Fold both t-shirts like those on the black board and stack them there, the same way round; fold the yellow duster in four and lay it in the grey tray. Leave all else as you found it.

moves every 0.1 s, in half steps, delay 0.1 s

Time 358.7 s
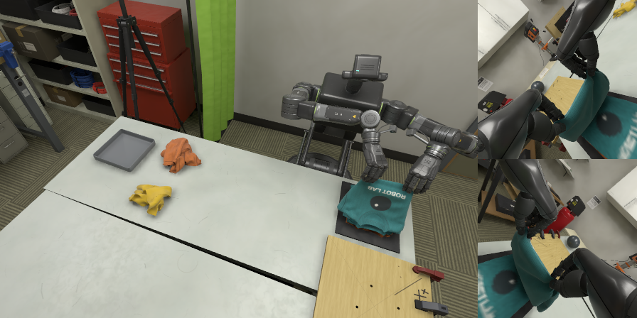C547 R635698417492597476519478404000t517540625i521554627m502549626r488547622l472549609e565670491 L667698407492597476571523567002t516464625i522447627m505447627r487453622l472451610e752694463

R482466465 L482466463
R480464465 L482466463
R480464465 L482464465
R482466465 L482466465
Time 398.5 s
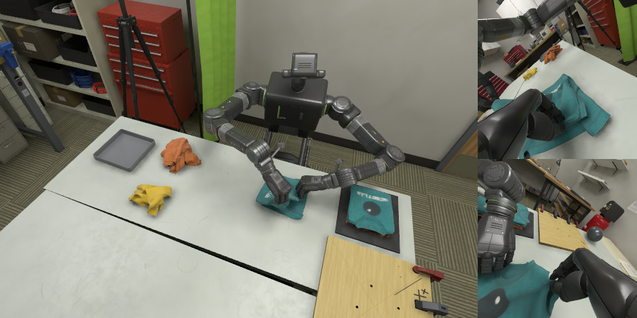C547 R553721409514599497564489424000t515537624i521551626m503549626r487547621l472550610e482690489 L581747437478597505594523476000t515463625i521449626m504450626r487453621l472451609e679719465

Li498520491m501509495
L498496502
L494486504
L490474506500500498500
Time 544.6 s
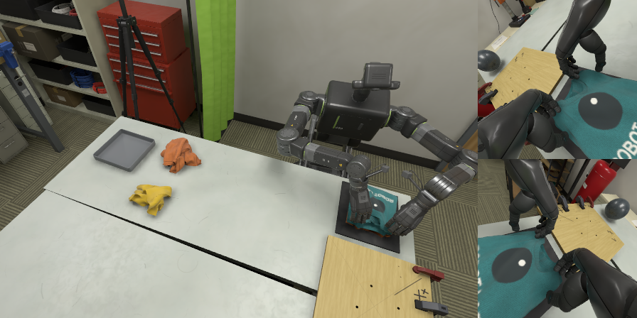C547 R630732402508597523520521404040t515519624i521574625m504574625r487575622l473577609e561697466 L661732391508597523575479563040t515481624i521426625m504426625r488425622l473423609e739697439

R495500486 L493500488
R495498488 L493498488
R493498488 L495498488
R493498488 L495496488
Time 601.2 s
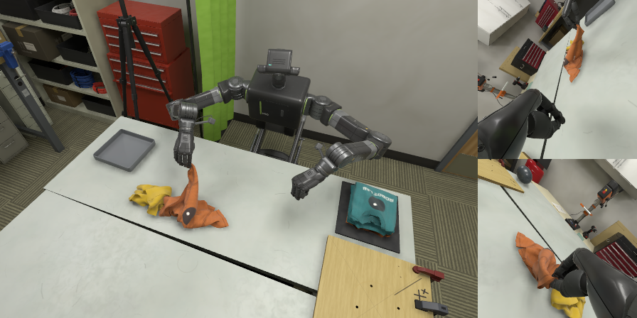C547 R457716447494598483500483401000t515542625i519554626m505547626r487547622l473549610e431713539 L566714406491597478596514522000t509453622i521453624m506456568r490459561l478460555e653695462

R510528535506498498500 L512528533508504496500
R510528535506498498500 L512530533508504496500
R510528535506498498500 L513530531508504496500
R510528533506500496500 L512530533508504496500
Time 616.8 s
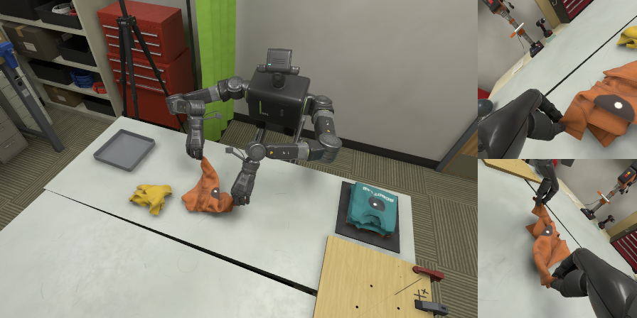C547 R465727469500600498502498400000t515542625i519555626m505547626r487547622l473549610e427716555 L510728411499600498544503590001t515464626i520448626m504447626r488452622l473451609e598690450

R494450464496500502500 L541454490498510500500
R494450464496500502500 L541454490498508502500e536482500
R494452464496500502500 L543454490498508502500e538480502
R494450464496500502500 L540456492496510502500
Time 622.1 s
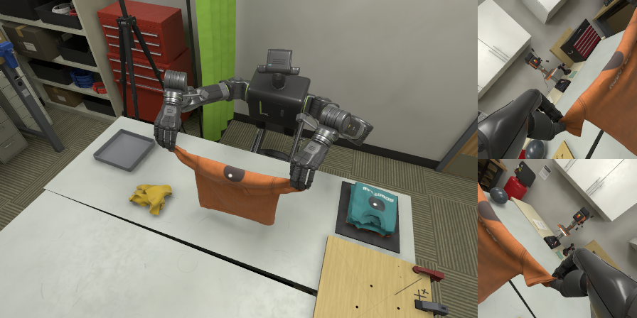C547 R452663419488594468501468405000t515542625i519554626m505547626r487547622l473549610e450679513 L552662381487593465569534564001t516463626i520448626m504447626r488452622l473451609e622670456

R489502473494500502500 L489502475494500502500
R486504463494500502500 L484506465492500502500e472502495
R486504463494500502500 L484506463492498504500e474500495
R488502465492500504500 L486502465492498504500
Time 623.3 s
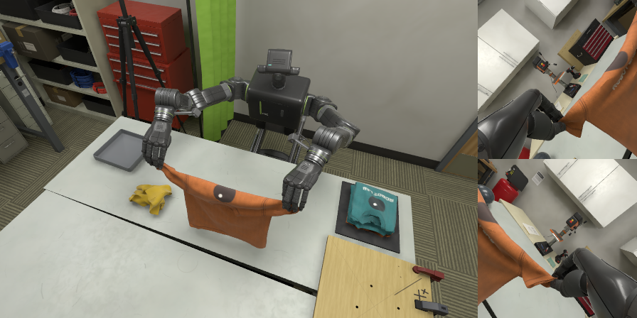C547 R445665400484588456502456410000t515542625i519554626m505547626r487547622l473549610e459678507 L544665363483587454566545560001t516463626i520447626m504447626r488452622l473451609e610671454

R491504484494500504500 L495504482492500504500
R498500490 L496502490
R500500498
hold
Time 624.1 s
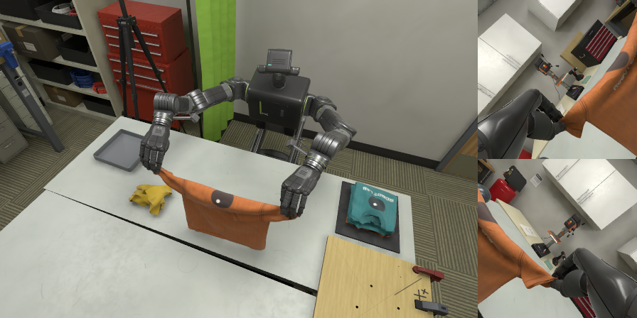C547 R443666397482587453504453412000t515542625i519554626m505547626r487547622l473549610e461678505 L543666360481585451565548558001t516463626i520447626m504447626r488452622l473451609e607673454

R507520524504500498500 L507518524506500498500
R509520524504500498500 L509518524506500498500
R509520524506500496500 L509518524506500498500
R509520524506500496500 L509520524506500498500
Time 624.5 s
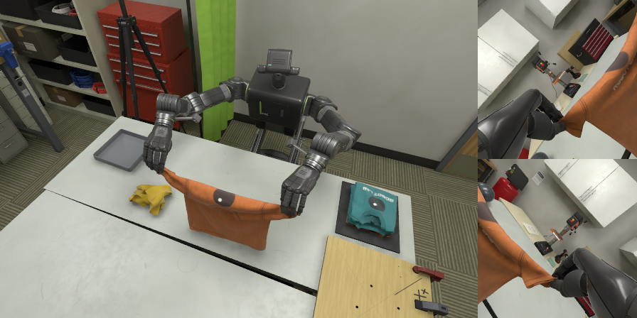C547 R445671401483588456503456410000t515542625i519554626m505547626r487547622l473549610e456683507 L544670363482587454566545560001t516463626i520447626m504447626r488452622l473451609e612675453

R509518522506500496500e484512509 L507520524506500498500
R507520524506500498500 L509522524506500498500e520508497
R509522526506500498500 L509524526506500496500e524508501
R511526531506500498500 L513524531506500498500
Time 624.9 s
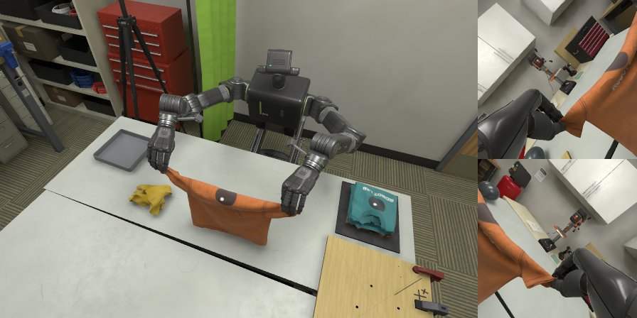C547 R446675405485590460502460409000t515542625i519554626m505547626r487547622l473549610e452686510 L545675368484589457566542562001t516463626i520447626m504447626r488452622l473451609e618678452

R512528533506500496500 L512528535506502498500
R512530535506500496500 L512528533506502498500
R512528533506498498500 L512528533508500496500
R510530533506498498500 L512528533
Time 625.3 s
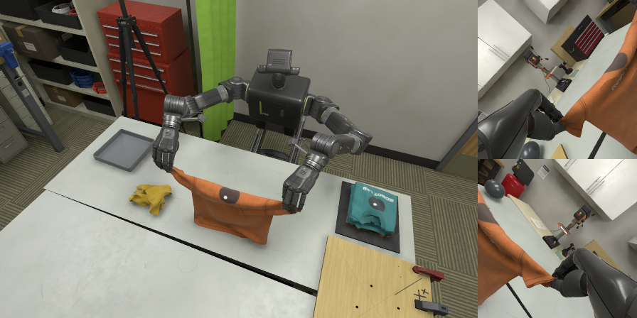C547 R449681411486592463501463407000t515542625i519554626m505547626r487547622l473549610e447691513 L548680374485591461567538563001t516463626i520448626m504447626r488452622l473451609e625680453

R510528533506500496500 L510528533506500498500
R512530535506500496500 L512530533506500498500
R512528533506500498500 L512530533508500498500
R512530533506500498500 L512530533508500498500
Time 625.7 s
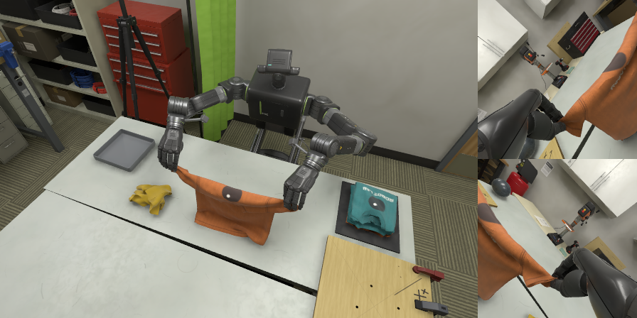C547 R451688417488594467501467406000t515542625i519554626m505547626r487547622l473549610e443696517 L550687380487593465568535565001t516463626i520448626m504447626r488452622l473451609e631683453

R510528533506500498500 L512528533506502496500
R510530533506500496500 L512528535506502496500
R510528533506500496500 L510528535506500498500e520506505
R512530533506500498500 L510528533508500498500e522506507
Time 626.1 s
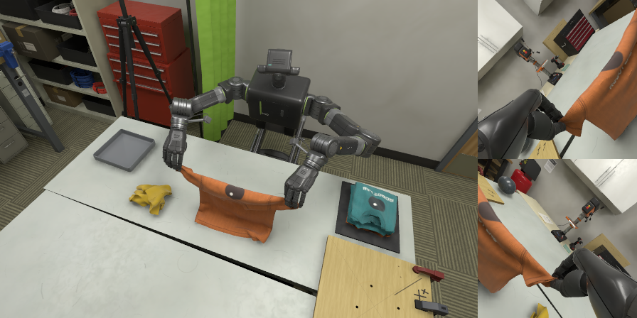C547 R453694423489595470500470405000t515542625i519554626m505547626r487547622l473549610e440701521 L553693386488594469569530566001t516463626i520448626m504447626r488452622l473451609e636686455

R512528533506500498500 L510528533506500498500
R512530533508500498500 L512530533506500498500
R510528533506500496500 L512530533506500496500
R510528533506498498500 L513528531506500496500
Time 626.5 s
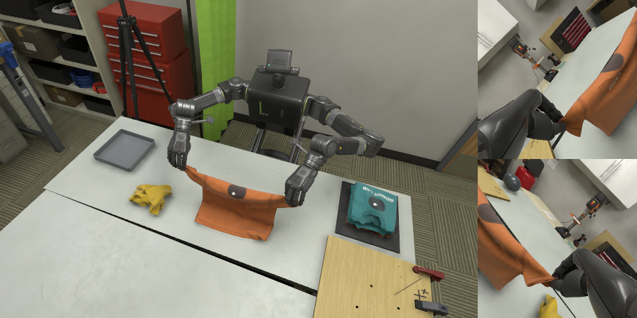C547 R456700430490596475500474403000t515542625i519554626m505547626r487547622l473549610e437705525 L555699392489596473569527568001t516463626i520448626m504447626r488452622l473451609e641688456

R510528533506498498500 L510528533506500496500
R512528533506500498500 L512530533508500498500
R512528533506500496500 L512530533508500498500
R510530533506500496500e489510521 L512528533506500498500
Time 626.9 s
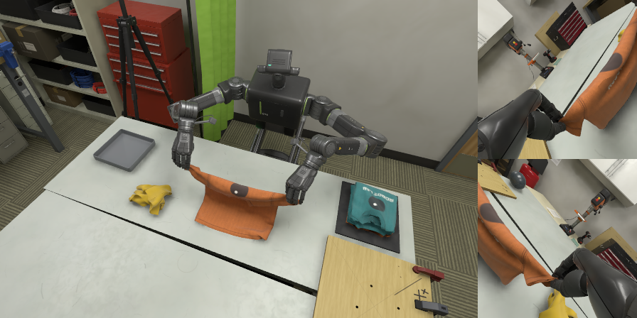C547 R458706436492597478500478402000t515542625i519554626m505547626r487547622l473549610e435708529 L557706398491597477569522569001t516463626i520448626m504447626r488452622l473451609e645690458

R510528533506500498500 L510528533506500498500
R510530533506500498500 L512528533506500498500
R512530533506498498500 L512530533508500496500
R512528533506498496500 L512528533
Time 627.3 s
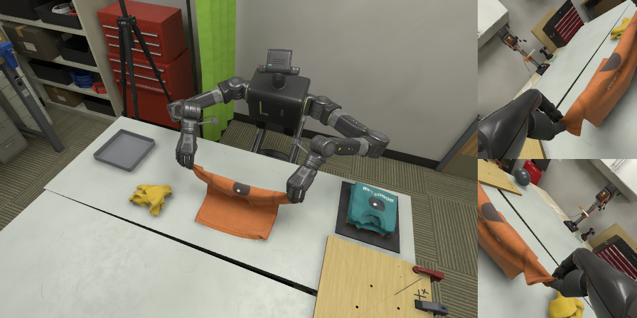C547 R460712442493598482499482402000t515542625i519555626m505547626r487547622l473549610e433711533 L560712405492598481569519570001t516463626i520448626m504447626r488452622l473451609e649692460

R512528535506498498500 L510528533506502498500
R512528535506500498500 L512528535506502498500
R512528533506500498500 L512528533508500498500
R510526533506498496500 L512528533508500496500e514504509
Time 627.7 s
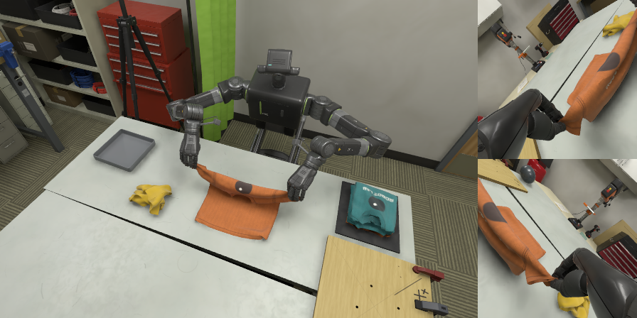C547 R463718448495599485500485401000t515542625i519555626m505547626r487547622l473549610e431713538 L562718411494599485570515570001t516463626i520448626m504447626r488452622l473451609e653694462

R510528533508498496500 L512530533506500496500e515502511
R510528533 L510528533506500498500
R512530533506498498500 L510528535506500498500
R512528533506498498500 L512528533508500498500
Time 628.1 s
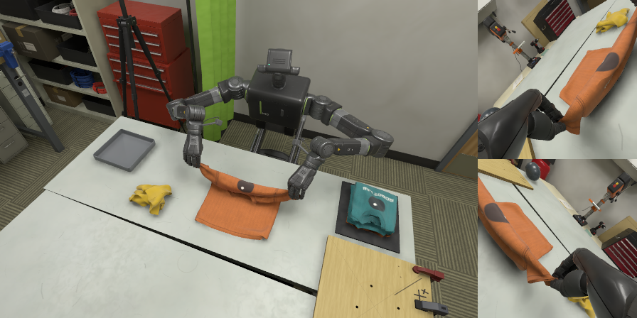C547 R465725455496599489501489401000t515542625i519555626m505547626r487547622l473549610e430716542 L564724417496599489570511571001t516463626i520448626m504448626r488452622l473451609e657695464

R512528533508498498500 L512528533506500496500
R510528533506500498500 L512530533506500496500
R510528533506500496500 L510528533506500496500
R510528533506500496500 L512528533506500498500
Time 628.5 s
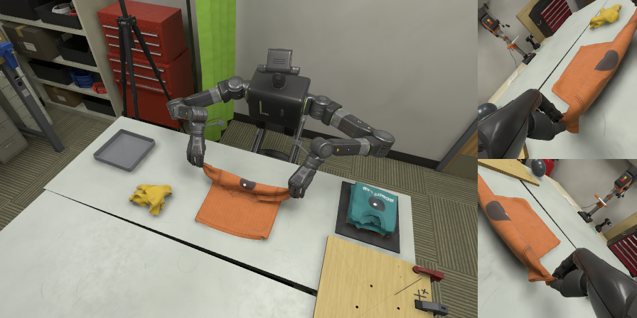C547 R467731461498600494501494400000t515542625i519555626m505547626r487547622l473549610e429718547 L567730423498600494570506571001t516463626i520448626m504448626r488452622l473451609e660697466

R512528535506498498500 L512528533506500498500
R512528533506498498500 L512530533508500498500
R512528533506498498500 L510528533508500498500
R510528533506498498500 L512528533506500498500
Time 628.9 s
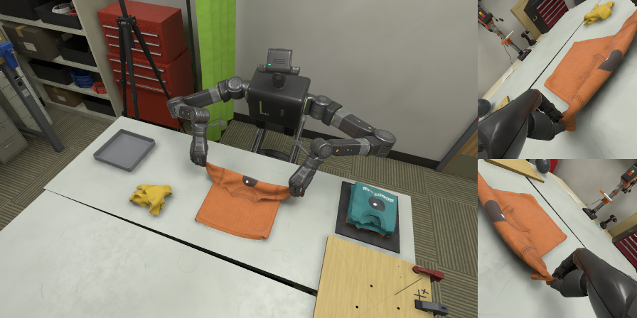C547 R470736467500600498502498400000t515542625i519555626m505547626r487547622l473549610e428719552 L569736430499600498570502571001t516463626i520448626m504448626r488452622l473451609e662699468

R511524531504500498500 L511524529
R509516526 L509518524
R509514522 L509514522
R507514522 L509514522
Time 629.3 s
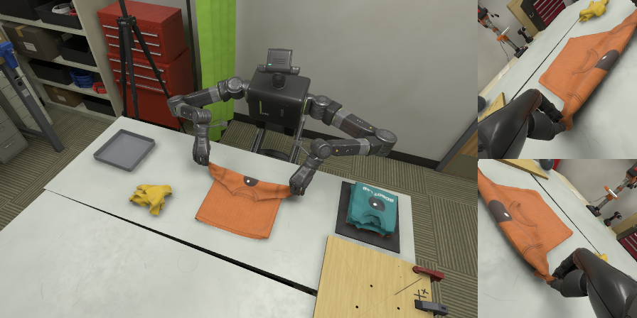C547 R472741473501600500502500400000t515542625i519555626m505547626r487547622l473549610e427720557 L571741435499600500570500571001t516463626i520448626m504448626r488452622l473451609e665701471

R507514522 L509512522
R507512522 L509512522
R507512522 L509512522
R509514520 L507514520
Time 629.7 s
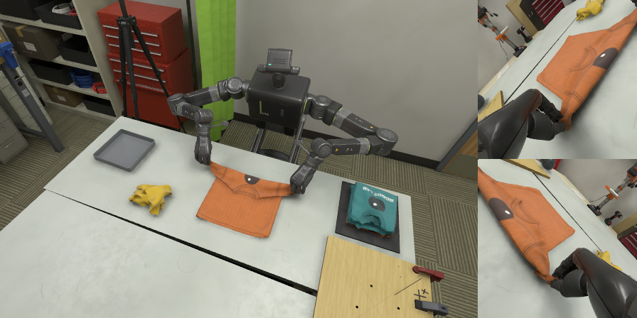C547 R473744477501600500502500400000t515542625i519555626m505547626r487547622l473549610e427721561 L573744439499600500570500571001t516463626i520448626m504448626r488452622l473451609e668701473

R505508514 L505508514
hold
hold
hold
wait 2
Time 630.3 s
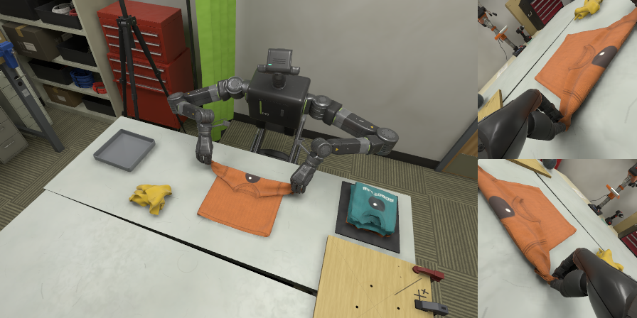C547 R474746479501600500502500400000t515542625i519555626m505547626r487547622l473549610e426721563 L574746441500600500570500571001t516463626i520448626m504448626r488452622l473451609e669702474

R500498500 L500498500
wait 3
R500500502t504532484 L502500502
Rt503521490i501488495m500499497r500506500l498505501 L502502502t502475489i500510496m500503497r499495500l498495501
R500502502t501498497i502505499m499511500r498520502l498516501 L502504500t500497497i501495500m499490500r499487501l498484501
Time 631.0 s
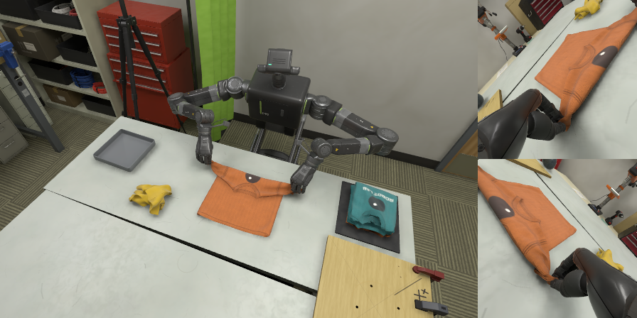C547 R474746479501600500502500400000t515542625i519555626m505547626r487547622l473549610e426721563 L574746441499600500570500571001t516463626i520448626m504448626r488452622l473451609e669702474

R500502502t500481500i502514500m499519501r500520501l500519500 Lt499513499i501483499m500485499r499475502l500481500
R500504502t500479500i501515500m500522500r500517499l500518499 L502502500t499517500i500483499m500487499r500482500l500485500
R498502502t500481501i501513499r501510498l501510499 L502502502t500517500i500485498m500488499r501491499l501490499
R498502502t500493500i500505499m500507499r501505499l501506499 L502504502t500507500i500494500m500494500r501497498l501494499
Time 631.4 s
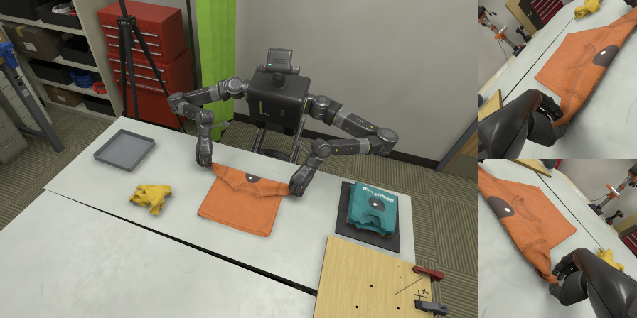C547 R474747479501600500502500400022t515528624i521566626m504565626r487567623l472568610e426721563 L574747441500600500570500571023t515472624i521434626m504434625r487431623l472432610e669702475

R498502502t500499500m500501500 L502502502t500501500i500499500l501496499
R494500504 L506498500
R490494506 L512494497
R486490507 L514490495
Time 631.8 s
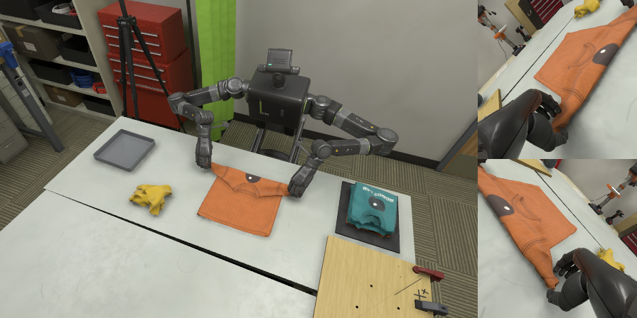C547 R473748479501600500502500400035t515522624i521572625m504572625r488572622l473574609e426721564 L575748441500600500570500571035t515478624i521428625m504428625r488428621l472426609e669703475

R486490507 L516490495
R486492507 L514490497
R486492507 L516492497
R486492507 L516492497
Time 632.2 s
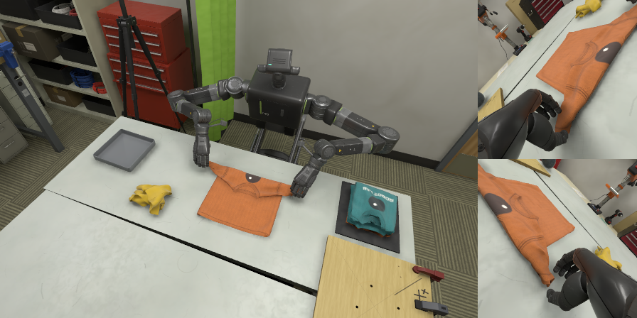C547 R470746480501600500502500400034t515522624i521572625m504571625r488572622l473574609e426719567 L577746439500600500570500571035t515478625i521428625m504428625r488428621l472426609e671702477

R488490505 L514490495
R494480496502500500500 L502480492502500498500
R499470484504500500500 L489470485504500498500e483486479
R503464476504500498500 L481464483504500498500
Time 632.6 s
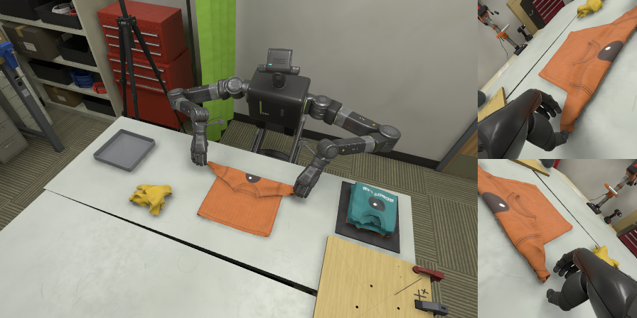C547 R468744480501600500502500400034t515522624i521572625m504571625r488572622l473574609e425718568 L580744438500600501570500571035t515478625i521428625m504428625r488428621l472426609e673701478

R503464474504500498500 L481464483504500498500
R505462476504500498500 L481462485504500498500
R507462476504500498500 L481462485504500498500
R505462476504500498500 L479462485504500498500
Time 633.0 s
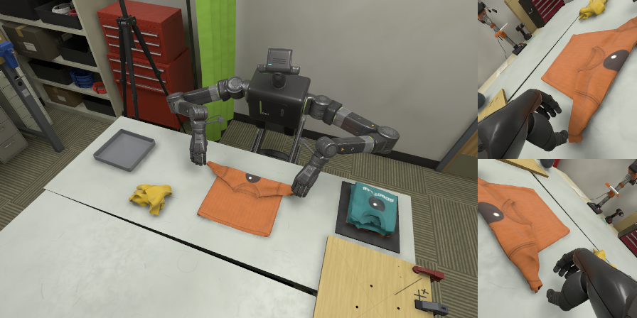C547 R468738476502600504502504400034t515522624i521572625m504571625r488572622l473574609e426718559 L576738435501600504570497571035t515478625i521428625m504428625r488428621l472426609e668699473

R505464472504500498500e508486452 L477464483504500498500
R510472460504498498500 L469472476504500498500
R517482449504498498500 L462480468504500498500
R521490441504498498500 L456488466504500498500
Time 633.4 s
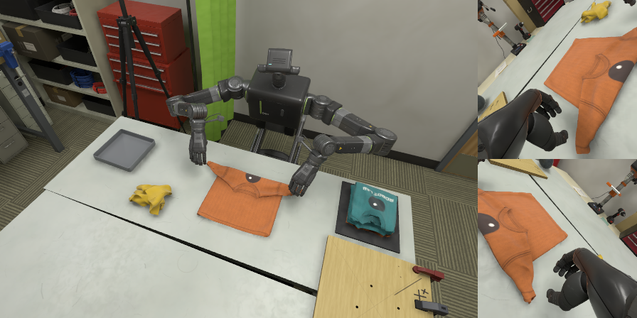C547 R469731470503600507502506400034t515522624i521572625m504571625r488572622l473574609e428716549 L571731431502600507570493571035t515478625i521428625m504428625r488428621l472426609e662697468

R521488439504498500500 L456488464504500498500
R523486439502498500500 L454488464
R523486441502498498500 L454486464502500500500
R521488441502498498500 L456488466502500498500e447488471
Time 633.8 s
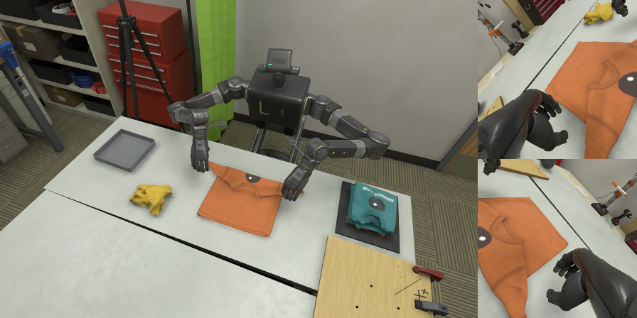C547 R473729457504599510504510401034t515522624i521572625m504571625r488572622l473574609e433715535 L562729424504599510570490571035t515478625i521428625m504428625r488428621l472426609e651696460

R521488439502498498500 L454486464504500498500e445486473
R521488441502498500500 L454488464
R521488445502498500500 L458488466502500500500
R514490465 L473490481
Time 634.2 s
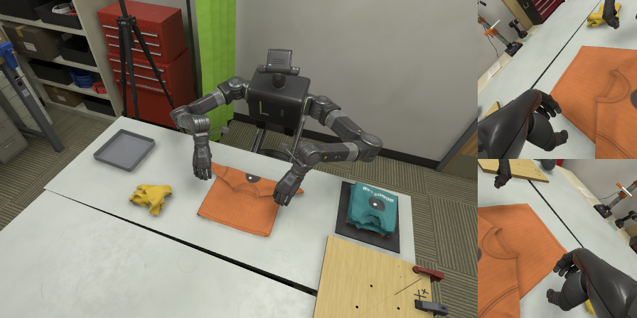C547 R477727445505599512506512401034t515522624i521572625m504571625r488572622l473574609e439714524 L553727417505599513570488570035t515478625i521428625m504428625r488428621l472426609e640693455

L488494493500500500500
hold
hold
hold
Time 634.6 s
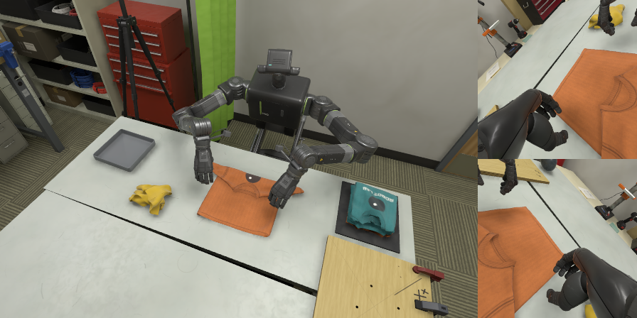C547 R479726441505599513506513401034t515522624i521572625m504571625r488572622l473574609e442712520 L549726414505599513570487570035t515478625i521428625m504428625r488428621l472426609e636693453

B496500500
B483500500
B467500500
R504490510 B456500500
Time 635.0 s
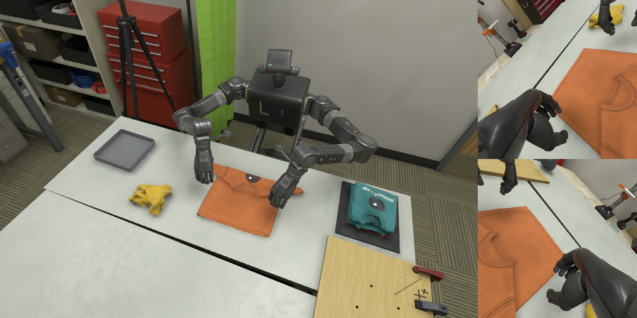C547 R479727442505599513506513401034t515522624i521572625m504571625r488572622l473574609e443712522 L550727415505599514570487570035t515478625i521428625m504428625r488428621l472426609e637693456

B456500500
B465500500
R496508492502500498500 B482500500
R496508490
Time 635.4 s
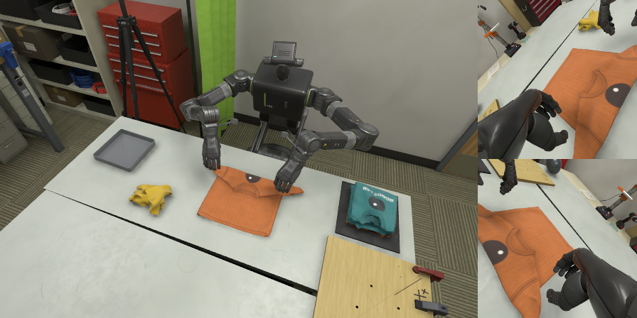C547 R486725460505599512506512401034t515522624i521572625m504571625r488572622l473574609e449712538 L557725433505599512570488570035t515478625i521428625m504428625r488428621l472426609e643693472

hold
hold
hold
hold
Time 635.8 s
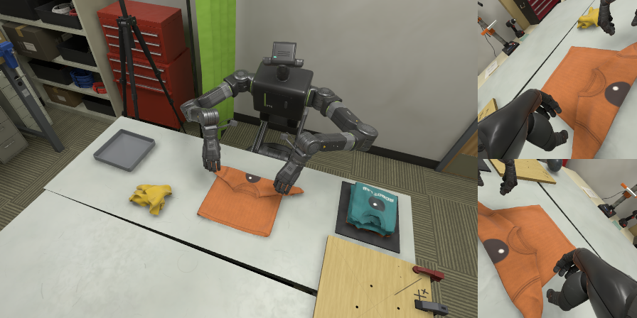C547 R486727458506599514506513401034t515522624i521572625m504571625r488572622l473574609e449712538 L556727432505599514570487570035t515478625i521428625m504428625r488428621l472426609e642693472

hold
hold
hold
hold
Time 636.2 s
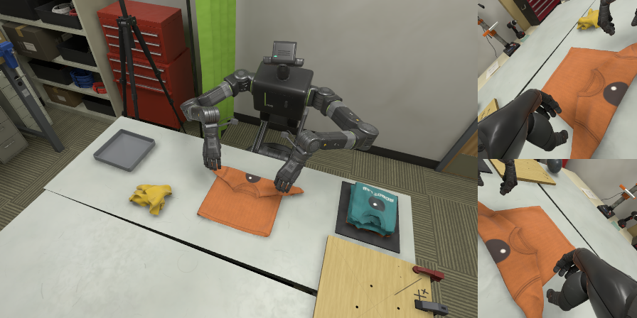C547 R486726459506599513506513401034t515522624i521572625m504571625r488572622l473574609e449712539 L557726433505599513570487570035t515478625i521428625m504428625r488428621l472426609e643693472

hold
R510512498498510502500 L492512506498490500500
R518528493496520504500 L484528509496482500500
R527540489496524504500 L477540511494476500500
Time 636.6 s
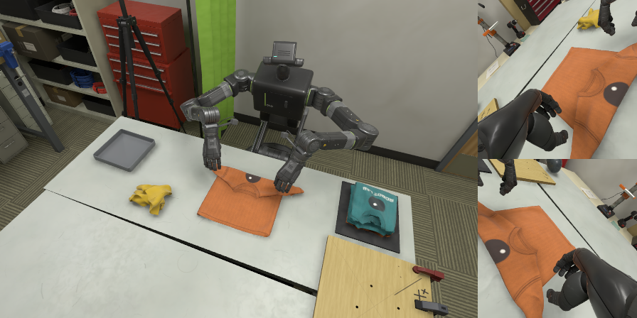C547 R487727459505599513504512401034t515522624i521572625m504571625r488572622l473574609e449713538 L556727433505599513569487572035t515478625i521428625m504428625r488428621l472426609e643693472

R527538489496524504500 L477538511494476500500
R527538489496526506500 L477538511494476500500
R525536489496526506500 L477536511494476500500
R525536489496526506500 L477538511492476498500
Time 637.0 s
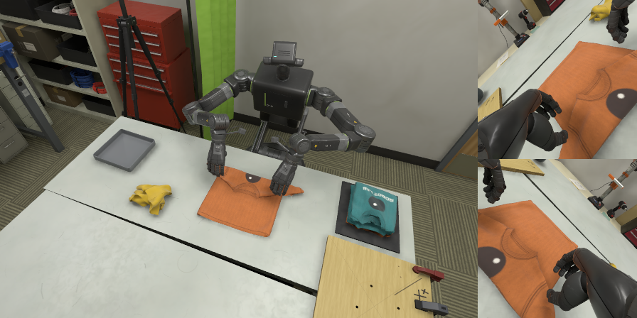C547 R491735456504600509487510401034t515522624i521572625m504571625r488572622l473574609e452717536 L552735434503599510556490582035t515478625i521428625m504428625r488428621l472426609e640695471

R522536491496524504500 L479536511494478498500
R516528495 L486528507496486500500
R506520498500506502500 L494518504
R502512500 L500512502498498500500
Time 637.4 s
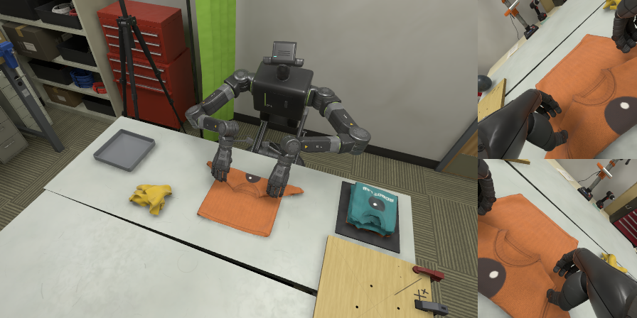C547 R496742454503600506472507404034t515522624i521572625m504571625r488572622l473574609e456720534 L548742436502600507544493590035t515478625i521428625m504428625r488428621l472426609e636698470

R502512502 L500512502
R500512502 L500514502
R500514502 L500514502e498502500
R500514502 L500512502
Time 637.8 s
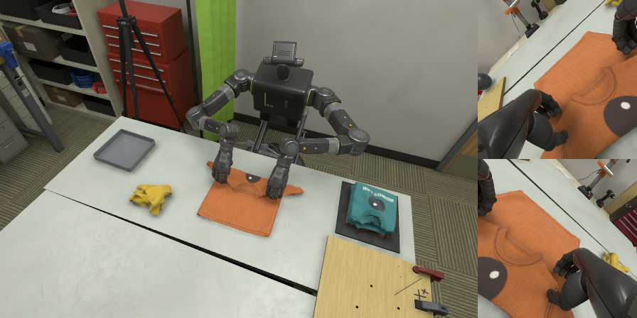C547 R496745454502600507471507404034t515522624i521572625m504571625r488572622l473574609e456721534 L548745436502600506543493590035t515478625i521428625m504428625r488428621l472426609e635699470

R500512502 L502510502
hold
R500500502
hold
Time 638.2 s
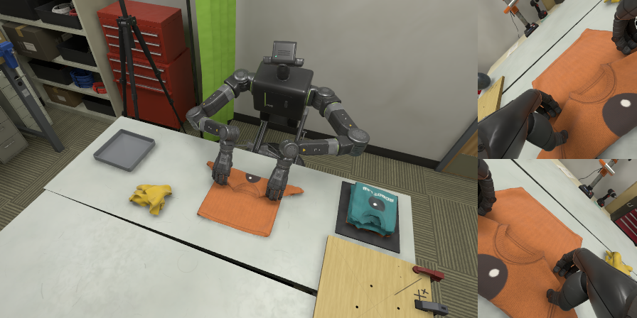C547 R496748454502600507472507404034t515522624i521572625m504571625r488572622l473574609e456723535 L548748436502600506543493590035t515478625i521428625m504428625r488428621l472426609e636700470

hold
L500498502
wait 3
R502498504t500501500i500499500m500499500r500498500l500498500 L500498504t500497500i500502500m500501500r500501500l500502500
R502498506t500505500i500496500m500495500r500495500l500495500 L502498506t500494500i500505500m500505500r500504500l500505500
R502498508r500495500l500495500 L504498508t500494500l500505500
R502498510i500496500m500495500r500495500l500495500 L504496508t500495500i500505500m500505500r500505500l500505500
